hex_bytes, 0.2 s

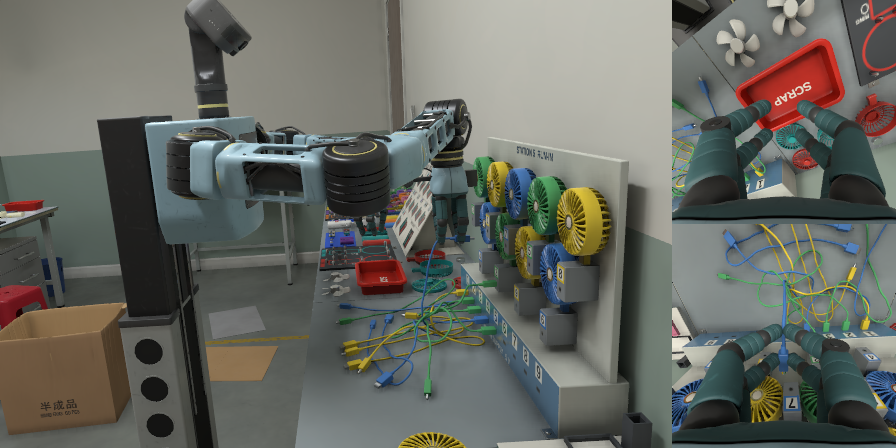R 203 248 958, 2 100 -1, 6 1 100, 0, tips 18 -9 131, 19 7 131, -19 10 130, -19 -11 130. L 77 325 1383, 0 100 0, 49 0 87, 26, tips 18 21 131, 19 -21 131, -19 -21 131, -19 21 131. Base. Camera 1288, -1 22 98, 100 7 0

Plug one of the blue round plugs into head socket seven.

72C81588E7FC7FE7E4FFF800800800800800800800800800800800800800800800800800800C55800800800800800800800800800800800800800800800
